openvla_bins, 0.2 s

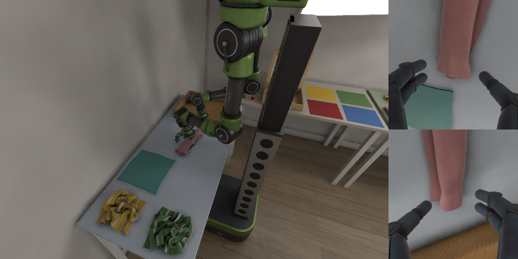R 26 -12 1351, -23 65 72, -85 -49 17, 67, tips 0 -43 145, 12 42 147, -12 41 147. L -66 95 1229, -23 65 73, 85 49 -17, 81, tips 0 50 146, 12 -49 146, -12 -48 146. Base. Camera 1760, 0 -75 -66

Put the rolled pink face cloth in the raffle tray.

124 133 135 119 144 119 136 128 128 128 128 128 128 128 128 128 122 132 136 117 143 118 165 128 128 128 128 128 128 128 128 128 128 128 128
